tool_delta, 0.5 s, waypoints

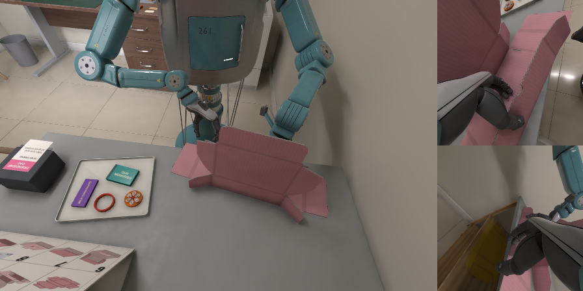R -16 568 513, -1 94 -34, 96 -9 -27, 52, tips 15 14 124, 21 80 126, 4 80 126. L 177 562 381, 24 93 29, 60 -37 70, 55, tips 15 -14 124, 21 -86 125, 4 -82 126. Base. Camera 1333, 4 77 63, 100 -5 0

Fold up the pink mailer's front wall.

R436520528502518512499t500500500i500501500m500501500 L499503513496500500514t500510501i500494500m500492500 B500500500
